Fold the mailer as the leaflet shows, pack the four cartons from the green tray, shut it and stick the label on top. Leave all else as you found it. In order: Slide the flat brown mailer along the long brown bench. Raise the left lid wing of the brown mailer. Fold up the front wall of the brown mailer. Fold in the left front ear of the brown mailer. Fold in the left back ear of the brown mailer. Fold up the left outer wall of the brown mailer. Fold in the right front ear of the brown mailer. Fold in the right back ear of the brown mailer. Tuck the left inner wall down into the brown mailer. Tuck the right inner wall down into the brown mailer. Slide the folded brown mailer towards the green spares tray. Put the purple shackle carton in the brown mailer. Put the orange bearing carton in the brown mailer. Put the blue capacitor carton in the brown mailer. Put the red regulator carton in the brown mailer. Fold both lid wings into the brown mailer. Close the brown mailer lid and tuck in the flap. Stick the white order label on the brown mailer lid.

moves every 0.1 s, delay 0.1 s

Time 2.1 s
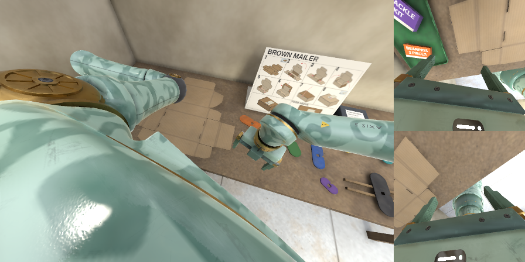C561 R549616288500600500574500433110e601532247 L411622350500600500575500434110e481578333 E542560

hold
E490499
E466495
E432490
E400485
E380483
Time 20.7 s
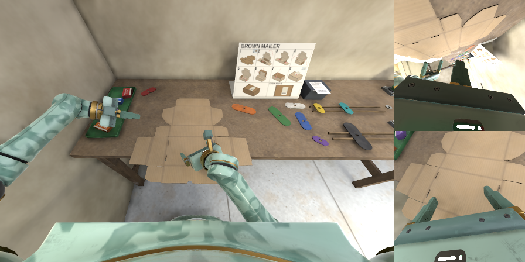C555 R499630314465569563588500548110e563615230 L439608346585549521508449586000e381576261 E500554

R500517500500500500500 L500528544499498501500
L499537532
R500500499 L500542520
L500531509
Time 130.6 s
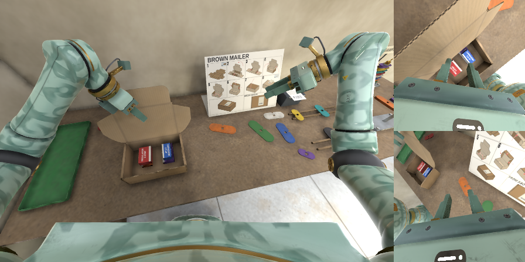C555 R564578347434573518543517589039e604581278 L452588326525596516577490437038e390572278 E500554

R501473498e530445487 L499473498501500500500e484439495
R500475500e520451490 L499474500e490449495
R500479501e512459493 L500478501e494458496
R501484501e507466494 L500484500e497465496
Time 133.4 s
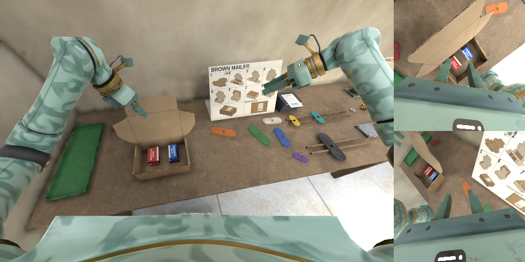C555 R564579352434573519543517589039e618564276 L451588332525596516577491437038e394576280 E500554

B485516565
B484518571
B484518570
B485516564
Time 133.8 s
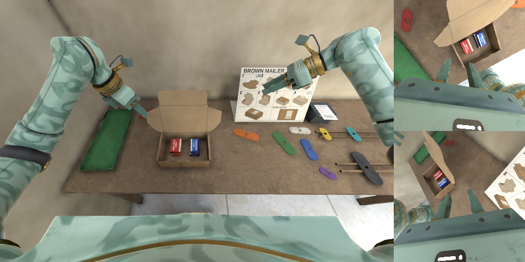C555 R564579352434573519543517589039e622564274 L451588332525596516577491437038e397576284 E500554

L500500499 B488513554
B491510541
B494506524
hold
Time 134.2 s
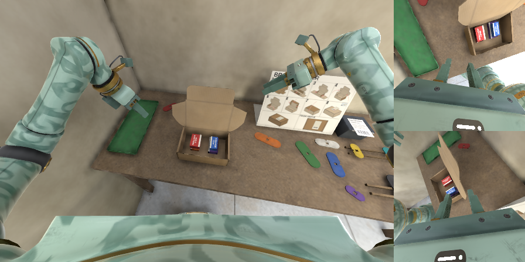C555 R565579352434573519543517589039e620564276 L451588332525595516577490437038e396576282 E500554

hold
hold
hold
hold
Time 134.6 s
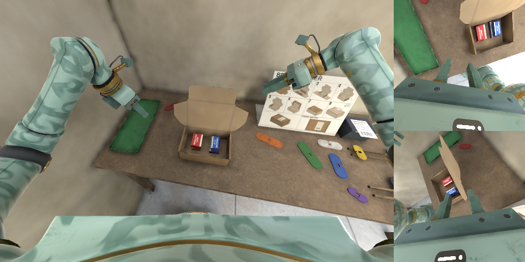C555 R564579352434573519543517589039e619564276 L451588332525596516577491437038e394576281 E500554

hold
hold
R505521499500493502500 L512505517499512499500e514500512
R510542497501486503500 L523510534499524498500
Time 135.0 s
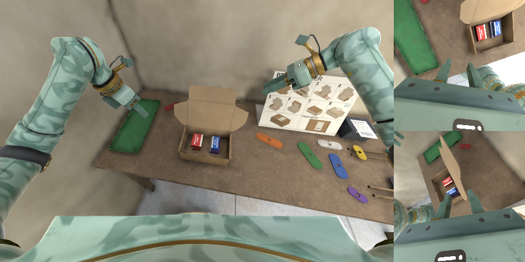C555 R565579352434573518543516589039e619564277 L451589332525596516576490436038e395576281 E500554

R513555498501482504500 L530513543499530497500e544501530
R511553498501482504500 L530513543499530497500e547496530
R502553496501488503500 L528513542499530497500e550488531
R495549496 L527512541499530497500e553481530
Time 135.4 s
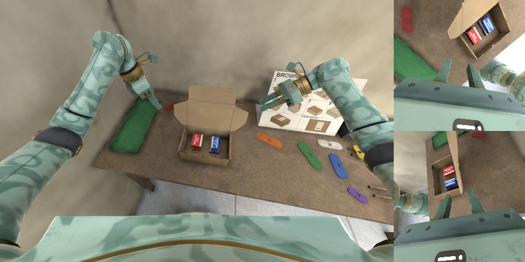C555 R569599351427569503521518596039e614571278 L461593347532595502548486413038e410575292 E500554

R496532497500499499500 L525511536500530497500e555475527
R499511499 L522513529500528497500
L519526521500520498500
L517538514501510499500
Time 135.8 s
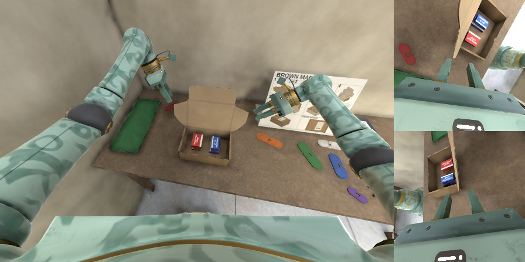C555 R568612350427568500516517597039e610577277 L471599363534593486507482402038e433565303 E500554

L511529507
L504512503
hold
hold
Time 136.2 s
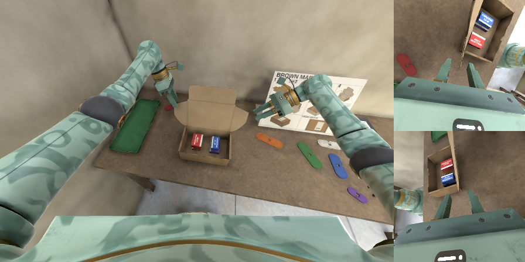C555 R568612350427569500517517597039e610577278 L476609366533593483498482402038e442561305 E500554

hold
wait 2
R501499500
hold
hold
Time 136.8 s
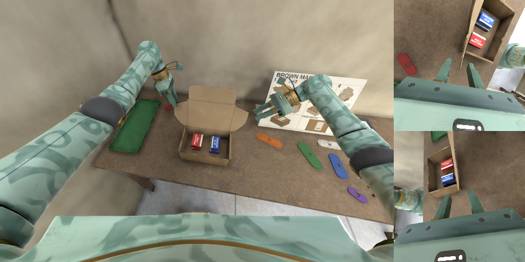C555 R568612350427569500517517597039e610576278 L476609367533593483499483401038e442562305 E500554

hold
hold
Le505501500
Le509503500
hold
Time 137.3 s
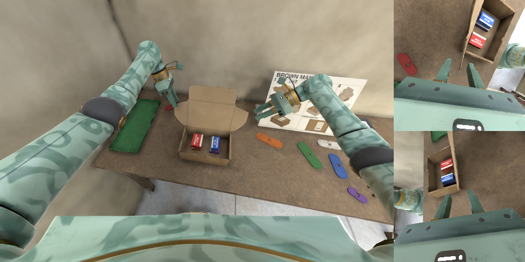C555 R568612350427569500517517597039e610576278 L476609367533593483499483401038e443562305 E500554

Le508503500
hold
hold
hold
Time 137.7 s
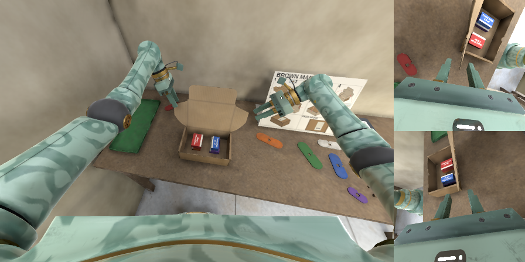C555 R568612350427569500517517597039e610576278 L476609367533593483499483402038e446563304 E500554

R489507500500500500493 L504513492500500500494
R479514500500500500481 L508525485500500500482
R477515497 L507526483
R484510493500500500480 L505517486500499500480
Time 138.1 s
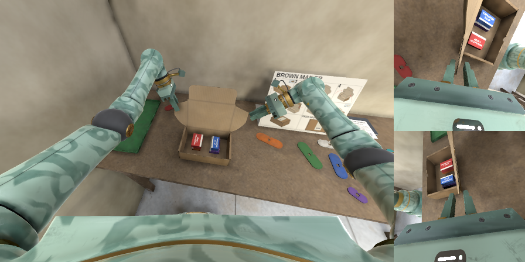C555 R562616350427569500516518597020e608578278 L478616363533593483499483402020e446569302 E500554

R491504490501502500500 L502507486500498500500
R494501487501506499500 L502504486501494501500
R493501487500516497500 L503504487502485502500
R492501485500525496500 L504504486502477503500e498534476
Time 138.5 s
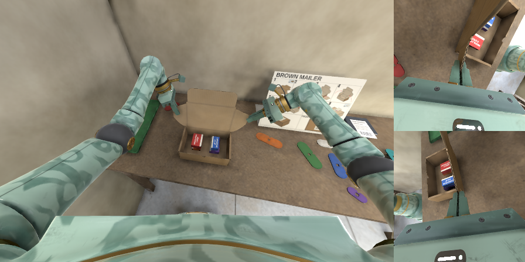C555 R560617347428569505523516596002e610581274 L478617358533593487505484401002e444578297 E500554

R490501483502530496500 L505504485503473504500
R489502483503531496500 L506504484504472503500
R487502485504531496500e510507466 L507505484504473503500
R485503486504531496500e500514473 L508506485504473502500
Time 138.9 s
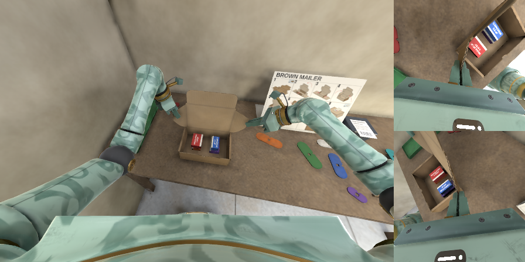C555 R557616340442573536562510578002e620582257 L479617353531595507544492410002e442592287 E500554

R484504487505531498500e488523477 L509506485504473501500
R484504488506531498500e475534479 L509507485505473500500
R485505490506531499500 L510508486505474499500
R485505492507532500500 L511508486505473499500
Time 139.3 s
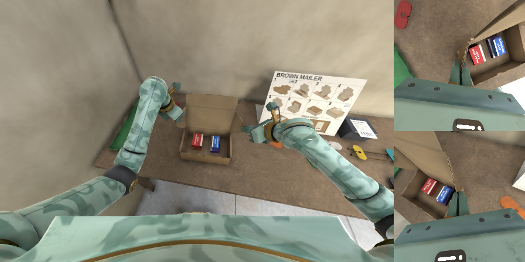C555 R551617334468571563589501545002e617590246 L481617347523593528576500435002e444601276 E500554

R485506494508533501500 L511509487505473498500
R486506495509533501500 L512509488506473496500
R486506495509532502500 L511510490506473495500
R487506495510530503500e438520482 L510510491507475494500
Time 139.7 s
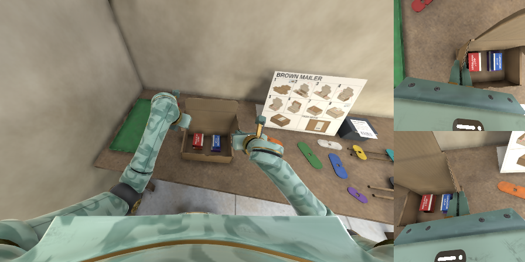C555 R545619331500562579600498502002e593608237 L485619342512588546595503470002e448607265 E500554

R492506494512519501500e472508484 L506511491509485495500
R497507492515507499500e505499484 L502513491512496496500
R500509491516501497500e519495485 L499514490513501497500
R500510491515500497500 L498514491514501497500
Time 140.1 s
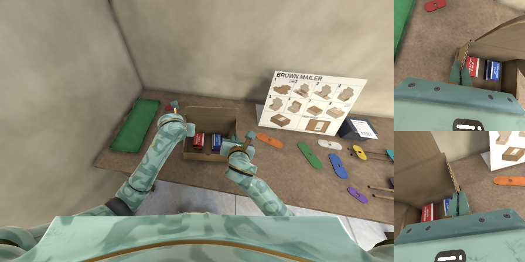C555 R542622328517545587598501480002e580613230 L487622338508578562599500487002e444611255 E500554

R499511493515500497500 L498514492514500497500
R499512494516500497500 L497515492514500497500
R501514493517498495500 L496516493516502498500
R502515493517497494500 L495517492517504499500
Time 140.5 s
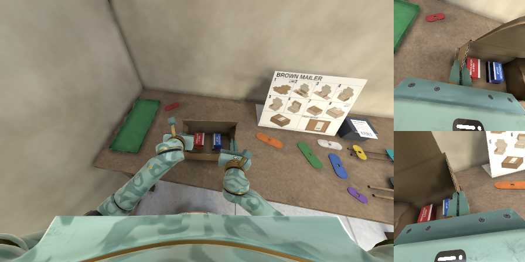C555 R541626325518526595598502481002e585611225 L487626335511563577599499487002e430613246 E500554

R502510496511497495500 L496514494511505500500
R501504500504499498500
L499505498499503501500
hold
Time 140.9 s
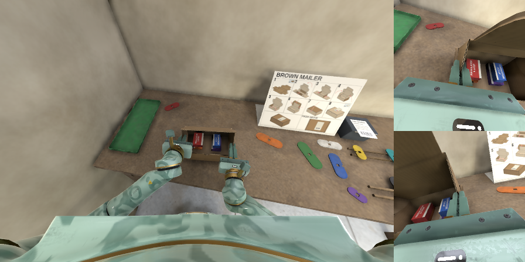C555 R541630322514509599599499486002e588610224 L486629333513549586599500484003e423613241 E500554

L498505499
L498505499499503501510
L498505499499503501509
hold
L500500500
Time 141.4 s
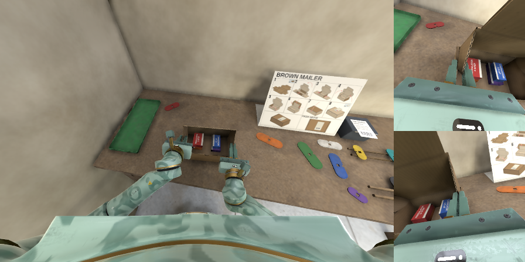C555 R541630323514510599599499486002e588610223 L485630333514550586599501484012e422612241 E500554

L501500500499501500512
R501499501501501500500
L500499500500500500500
hold
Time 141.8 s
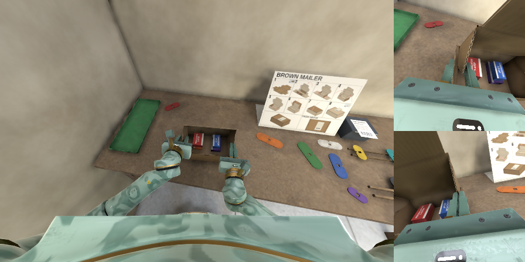C555 R542630323514510599599499486002e588610224 L486630333515550585598501482024e421612241 E500554

L496492493e493498498
L489475481500502501500
L485463479499508502503
L487462492496518505500
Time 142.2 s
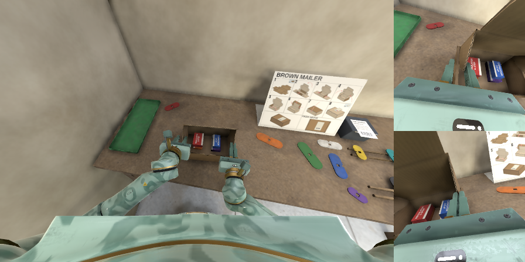C555 R542630323514509599599499486002e588610224 L484626329515550585598501481024e418612239 E500554

L488461508495526507500e450470542
L485456517495530508500
L488455517494531508503
L493459514494531508500
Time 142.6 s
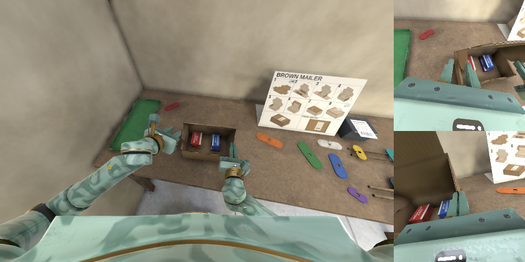C555 R542630323515508599599499485002e588610224 L479610330537558573587507450027e400600253 E500554

L500466513494531507500
L509472512494531507500
L519478511494531507500
L527484508494531507500
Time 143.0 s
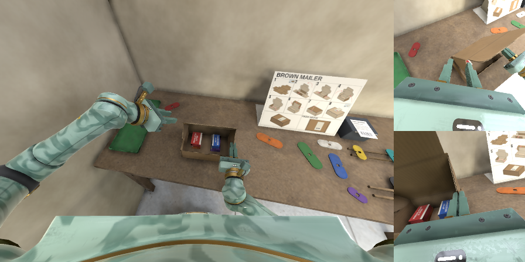C555 R542630323515508599599499485002e588610224 L477597335555567550561510421030e390581272 E500554

L533491505494530507500e534485542
L538497500494530507500
L544506492494528507500
L552516483495526507500
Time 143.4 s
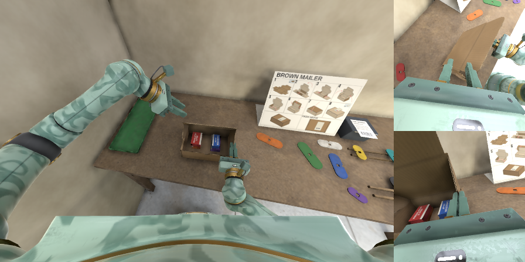C555 R542630323515508599599499485002e588610224 L491592337562577514515505401030e402573289 E500554

L547518482497520505500
L526510489498510503500
L506503496
L499500499
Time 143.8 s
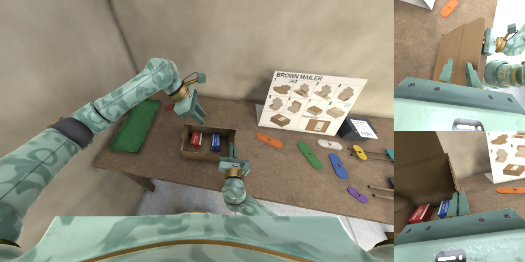C555 R542630323515508599599499485002e588610224 L507598332557582492486500401030e419572297 E500554

hold
L499500500501500500500
L499500497504499500500
L499501494509498502500
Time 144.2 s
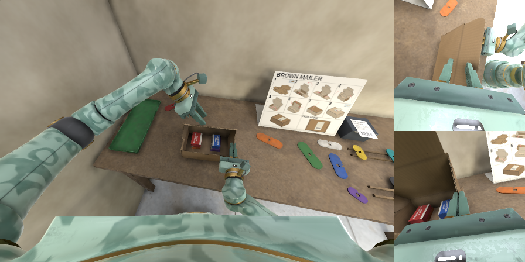C555 R542630323515508599599499485002e588610224 L508598332556582492486500401030e419572297 E500554

L499505490514498504500
L499509486517498504509
L498513487517498505500
L499515491517498506508e498515490
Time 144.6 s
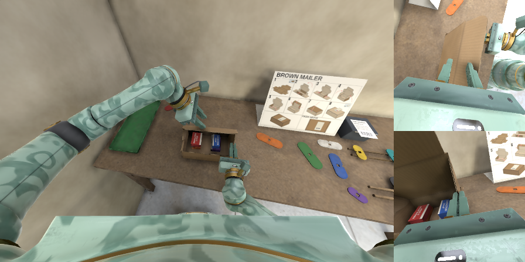C555 R542630323515509599599499485002e588610224 L508600328553584509489518402038e415574295 E500554

L500518496517498507500
L500519499517497507504
L500518503514496507500
L500517504508497507500
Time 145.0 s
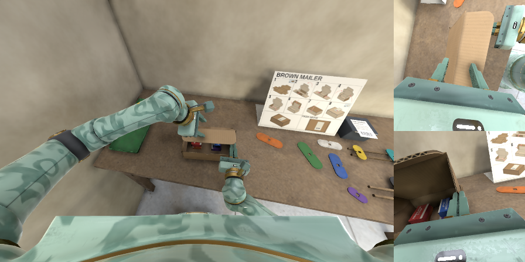C555 R542630323515509599599499485002e588610224 L507605326545584531489539409050e415580292 E500554

L501515505498498506500
L500513506488499505504
L500512506483499505500
L500511506481499505500
